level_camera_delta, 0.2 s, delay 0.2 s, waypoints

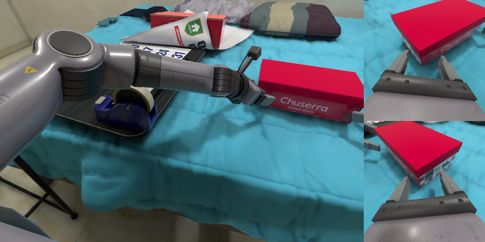R 500 321 394, -45 42 79, 82 -16 55, 76. L 235 320 480, 73 47 50, 49 16 -86, 76. Camera 374, 0 68 74, 100 0 0

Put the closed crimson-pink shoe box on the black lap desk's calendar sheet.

R480520530501499500500 L525520510500500500500
